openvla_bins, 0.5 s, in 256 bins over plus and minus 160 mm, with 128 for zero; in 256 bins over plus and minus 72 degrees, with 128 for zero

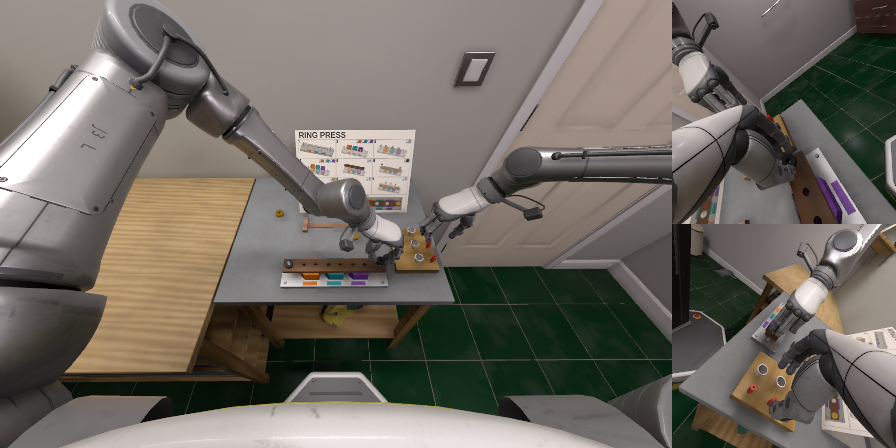R 284 31 607, 0 64 77, -100 0 0, 50, tips 13 18 134, 25 84 136, 7 84 135, -11 43 71. L 122 93 603, -1 64 77, -100 0 -1, 16, tips 16 -33 135, 26 -66 136, 7 -65 135, -11 -44 67. Base. Head 0 50. Camera 607, 0 -64 -77

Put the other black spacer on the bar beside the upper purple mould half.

128 128 128 128 128 128 123 128 128 128 128 128 128 128 128 128 128 128 128 128 131 132 128 128 128 3 128 128 128 128 128 128 128 128 128 128 128 128 128 128 128 128 128
